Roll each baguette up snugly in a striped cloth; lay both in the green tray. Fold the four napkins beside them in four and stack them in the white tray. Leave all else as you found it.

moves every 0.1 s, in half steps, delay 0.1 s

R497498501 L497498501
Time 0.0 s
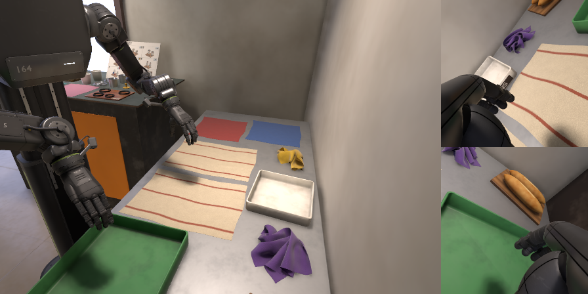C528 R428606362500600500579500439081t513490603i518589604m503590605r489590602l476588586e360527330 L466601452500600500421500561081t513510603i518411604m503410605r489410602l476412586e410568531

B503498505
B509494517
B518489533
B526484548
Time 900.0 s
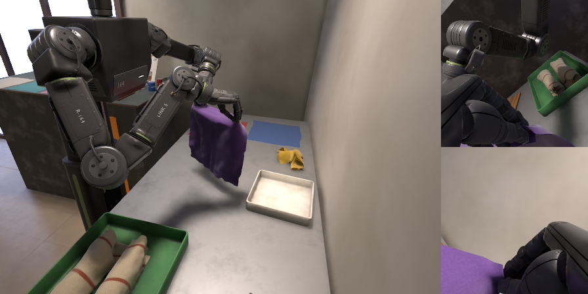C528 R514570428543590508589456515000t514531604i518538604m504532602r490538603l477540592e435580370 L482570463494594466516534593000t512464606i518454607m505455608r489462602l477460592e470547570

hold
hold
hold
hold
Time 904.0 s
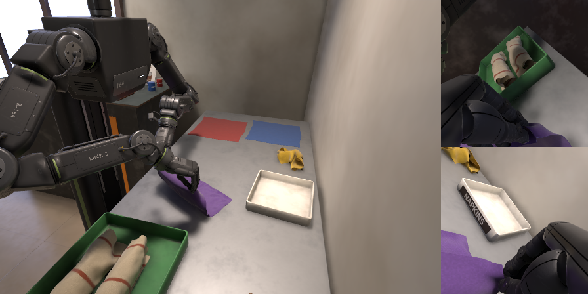C528 R482613398521598503597479512000t514531604i519539604m504532602r490538603l477540592e391569347 L450613433498599486517514598000t512464606i518454607m505455608r489462602l477460592e462587534

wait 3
L500500504
R501498503
hold
hold
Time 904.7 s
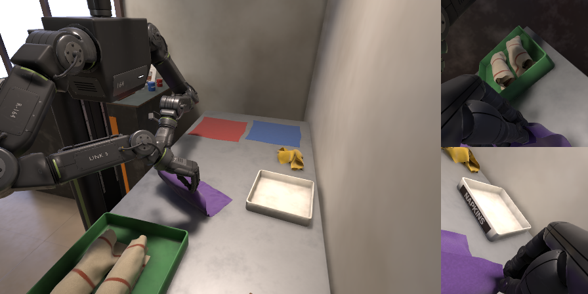C528 R482613398521598503597479512000t514531604i519539604m504532602r490538603l477540592e391569347 L450613433498599486517514598000t512464606i518454607m505455608r489462602l477460592e462587534

hold
R498500503500502500500 L496500502503498499500
R499502506500504500500 L495502504505498499500
R497504510501508498500 L492504505510494499500
R497506512499512497500 L491506507514492499500
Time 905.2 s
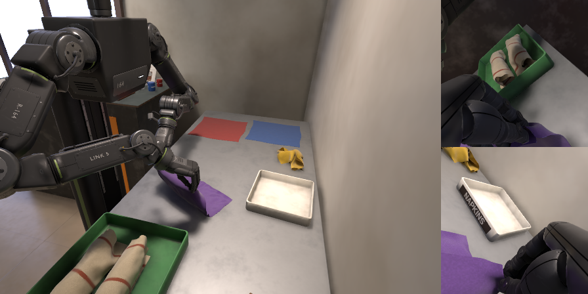C528 R482614399521598503597479511000t514531604i519539604m504532602r490538603l477540592e391570348 L449614433498599488516512598000t512464606i518454607m505455608r489462602l477460592e462587534

R499508518499514497500 L490508508522490499500e501506475
R500510523499518497500 L491510511525488496500e514502469
R503514527499520497500 L494514515530486497500e526496467
R506518529499522497500 L499518518532484498500e534492466
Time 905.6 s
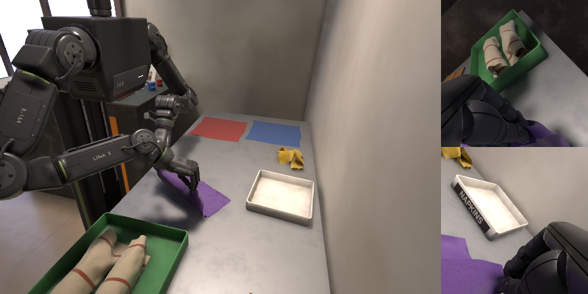C528 R482615402522598501598478502000t514531604i519539604m504532602r490538603l477540592e390575353 L448615435500600500510500599000t512464606i518454607m505455608r489462602l477460592e462588530

R511520532499522497500 L506520522532482498500e540486468
R517522533499522497500 L511522525531484499500e567466470
R522522534499520497500 L517522526531484499500e582450472
R526522531499518497500 L523522528528486500500e585442474
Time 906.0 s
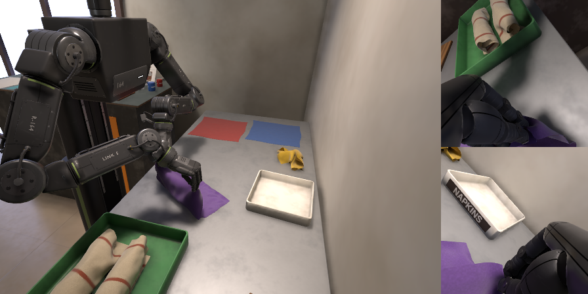C528 R484619407523597498597477490000t514531604i519539604m504532602r490538603l477540592e391584362 L449619439500598518501482598000t512464606i518454607m505455608r489462602l477460592e469586525

R523520528498514499500 L524520526525486501500e569446478
R519516523498512499500 L521518524521488501500e552456482
R515510518498510499500 L512512519515492502500e536466486
R509506512 L508508514511494502500e524476491
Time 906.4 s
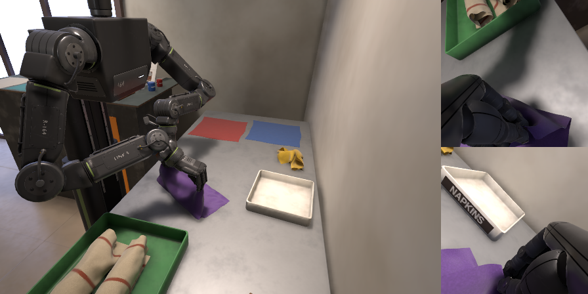C528 R488622411523597496595476482000t515531604i519539604m504532602r490538603l477540592e394590371 L454622443498595531493469595000t512464606i518454607m505455608r489462602l477460592e481577521

R506502506501504498500 L502504508e515486495
hold
hold
hold
